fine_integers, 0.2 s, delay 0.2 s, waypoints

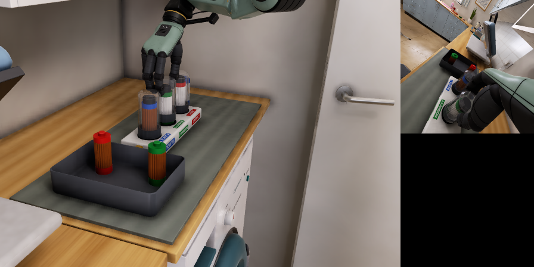R 706 -34 152, 0 0 -100, -20 98 0, 48, tips 19 22 148, 31 90 150, 8 89 149, -14 48 76. Camera -35 692 474, 59 -70 -41, -75 -66 4
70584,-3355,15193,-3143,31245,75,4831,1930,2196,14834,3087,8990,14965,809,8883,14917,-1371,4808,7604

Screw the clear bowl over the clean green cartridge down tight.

70513,-3301,15202,-1328,31375,74,3331,2126,4098,14500,2980,7938,14782,809,7984,14717,-1372,4810,7381
